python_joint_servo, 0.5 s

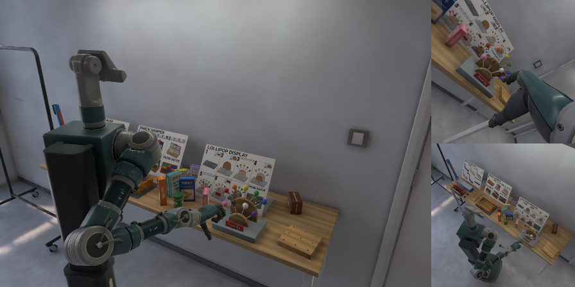R joints -66 -8 34 140 -3 -15 14, 173 -390 152, 27 -45 -85, 85 -31 43, 96, tips 15 -8 124, 24 101 126, 7 104 126, -10 40 66, -21 39 60. Torso joints 793. Base. Camera -784 -559 884, 92 16 -36, 18 -98 1
arm.servo_j([-1.149, -0.146, 0.585, 2.439, -0.047, -0.268, 0.245])
arm.gripper.move(0.096)
arm.move_thumb(0.015, -0.008, 0.124)
arm.move_index(0.024, 0.101, 0.126)
arm.move_middle(0.007, 0.104, 0.126)
arm.move_ring(-0.010, 0.040, 0.066)
arm.move_little(-0.021, 0.039, 0.060)
torso.move(0.793)
base.move(0.000, 0.000, 0.000)

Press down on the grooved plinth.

arm.servo_j([-1.152, -0.223, 0.631, 2.459, 0.250, -0.250, -0.066])
arm.move_thumb(0.015, -0.012, 0.124)
arm.move_index(0.024, 0.106, 0.125)
arm.move_middle(0.007, 0.106, 0.126)
arm.move_little(-0.021, 0.039, 0.059)
torso.move(0.792)
